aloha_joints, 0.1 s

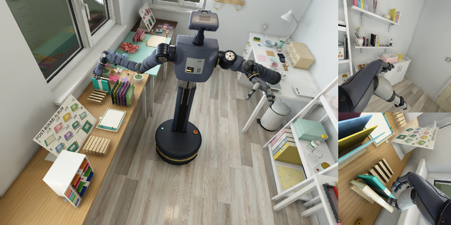R joints -27 32 106 67 43 -83 -99, -68 -795 194, -29 -38 -88, 96 -16 -24, 20, tips 15 29 125, 23 64 125, 6 64 126, -10 40 66, -21 40 59. L joints 59 73 -29 141 37 -99 123, 493 330 596, 78 -23 -58, -41 -89 -20, 96, tips 15 12 123, 21 -106 124, 4 -106 125, -13 -107 122, -28 -104 102. Torso joints 815. Base. Camera 1263 -155 1263, -68 1 -74, -7 99 8
[1.024, 1.267, -0.509, 2.467, 0.648, -1.726, 2.146, 1.00, 0.015, 0.012, 0.123, 0.021, -0.106, 0.124, 0.004, -0.106, 0.125, -0.013, -0.107, 0.122, -0.028, -0.104, 0.102, -0.475, 0.561, 1.844, 1.177, 0.748, -1.447, -1.733, 0.21, 0.015, 0.029, 0.125, 0.023, 0.064, 0.125, 0.006, 0.064, 0.126, -0.010, 0.040, 0.066, -0.021, 0.040, 0.059, 0.815, 0.000, 0.000, 0.000]

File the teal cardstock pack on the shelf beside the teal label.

[1.024, 1.266, -0.509, 2.467, 0.648, -1.727, 2.145, 1.00, 0.015, 0.012, 0.123, 0.021, -0.106, 0.124, 0.004, -0.106, 0.125, -0.013, -0.107, 0.122, -0.028, -0.104, 0.102, -0.464, 0.556, 1.837, 1.146, 0.753, -1.417, -1.755, 0.21, 0.015, 0.029, 0.125, 0.023, 0.064, 0.125, 0.006, 0.064, 0.126, -0.010, 0.040, 0.066, -0.022, 0.040, 0.058, 0.815, 0.000, 0.000, 0.000]
